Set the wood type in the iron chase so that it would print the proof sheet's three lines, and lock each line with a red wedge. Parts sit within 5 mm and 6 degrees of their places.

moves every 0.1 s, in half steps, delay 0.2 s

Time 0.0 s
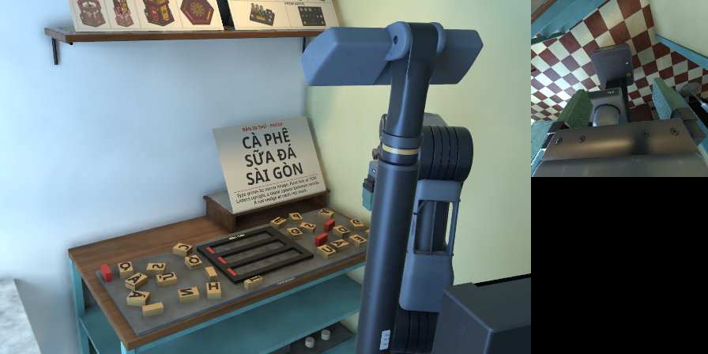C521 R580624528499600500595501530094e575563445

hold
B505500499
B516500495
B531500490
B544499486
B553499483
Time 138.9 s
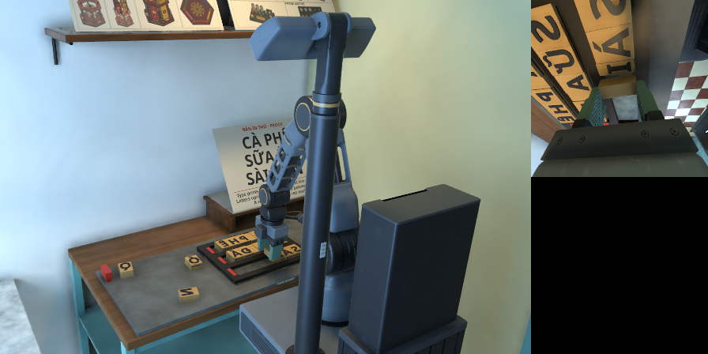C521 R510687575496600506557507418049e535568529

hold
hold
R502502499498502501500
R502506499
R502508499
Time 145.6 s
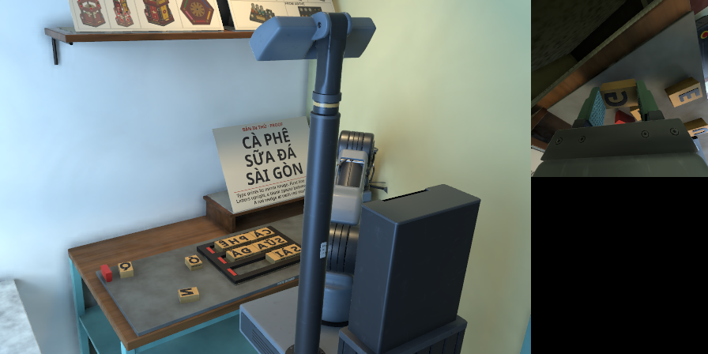C521 R589684642506600502520500402049e566598567

R426492440495410504500
R418494432495402504500
R415494429496400502500
R417496430497400503500
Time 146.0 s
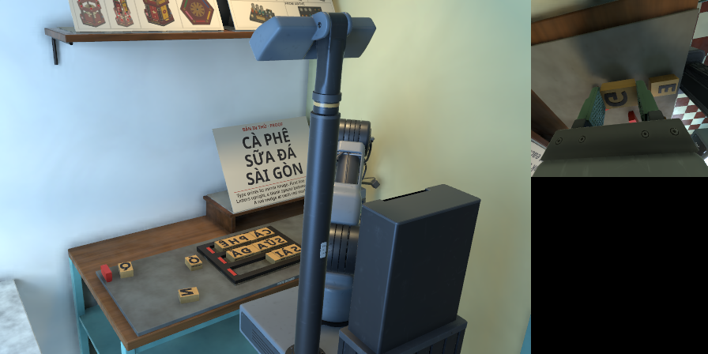C521 R575681631504600502571499430049e559585558

R415496431497398503500
R416498433497400503500
R415498431499398503500
R417500430499398503500
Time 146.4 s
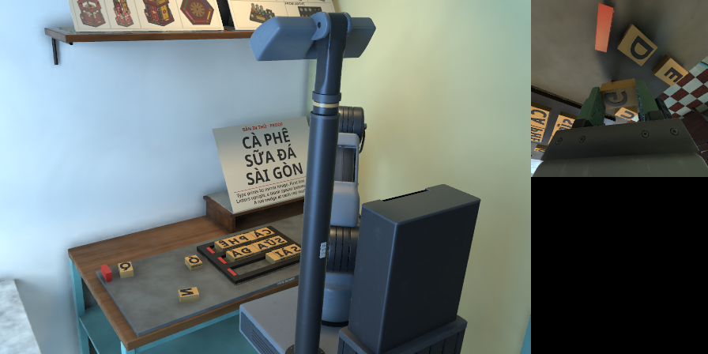C521 R557680615501600502600499498049e551576547

R417500430502398504500
R416502433502400504500
R416502433502400504500
R416504433503400503500
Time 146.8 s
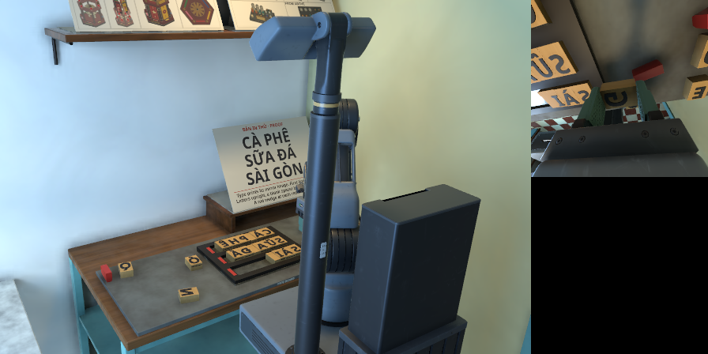C521 R539680600497600502573500568049e545570538

R416504433505398502500
R415504431505398502500
R419506434506402504500
R426508440506412504500
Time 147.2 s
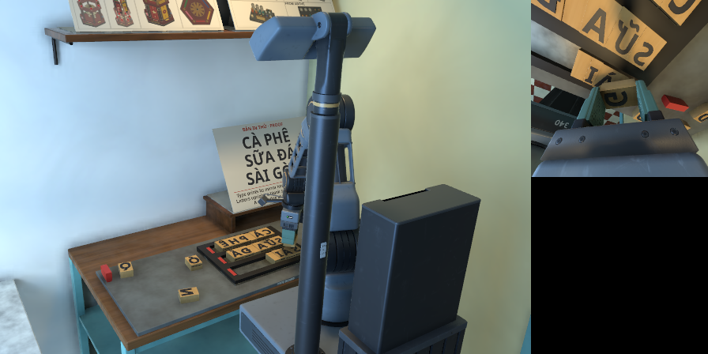C521 R521681585495600503506498600049e540567529

R439510451505428502500
R462516470503454501500
R479522487501478502500
R492522497501492502500
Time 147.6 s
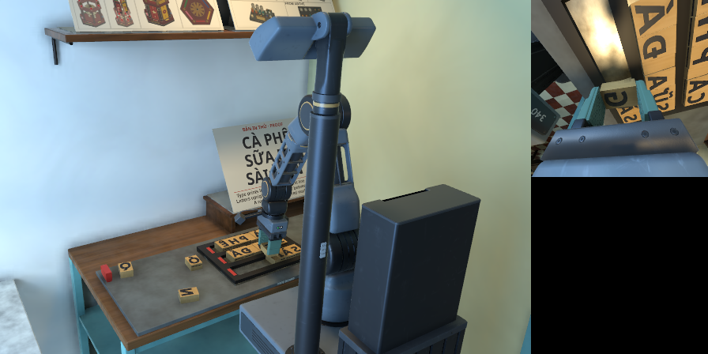C521 R507683573492600503448493585049e536566526

R498516501
R500508500500500500500
hold
R500500500
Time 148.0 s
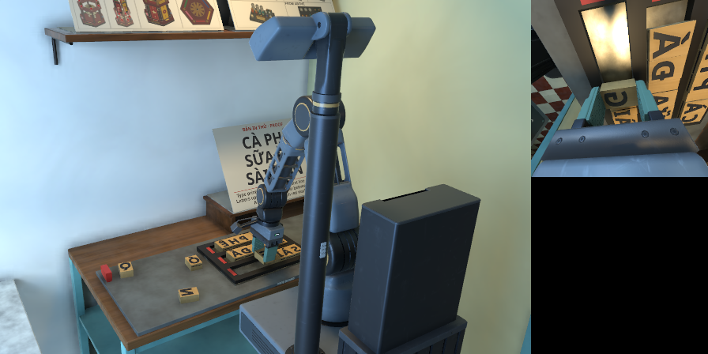C521 R505687572491600503443493582049e534568528

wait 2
R501502502
R503506501498502501500
R503508501
R504506498
